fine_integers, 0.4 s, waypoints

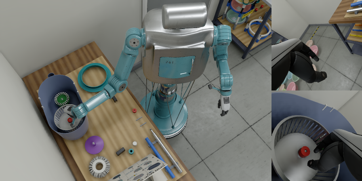R 300 -654 139, 0 0 -100, -61 -79 0, 14, tips 15 26 124, 16 68 125, 6 44 75. L 319 280 188, 0 0 -100, -99 -13 0, 22, tips 15 -21 124, 15 -72 125, 6 -43 74. Base. Camera 979 -244 1775, -46 0 -89, 3 100 -2
30034,-65356,13945,-29693,10199,-61,1435,1523,2632,12444,1553,6770,12531,632,4364,7478,31946,27974,18794,23628,-20658,-53,2197,1482,-2083,12424,1515,-7238,12498,612,-4323,7421,0,0,0

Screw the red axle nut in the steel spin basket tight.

30547,-66191,14915,-31128,4315,-14,2598,1528,1832,12444,1531,7504,12539,629,4356,7480,31939,27959,18827,23629,-20658,-50,2197,1457,-2052,12427,1491,-7257,12499,607,-4290,7406,-5,-2,-1
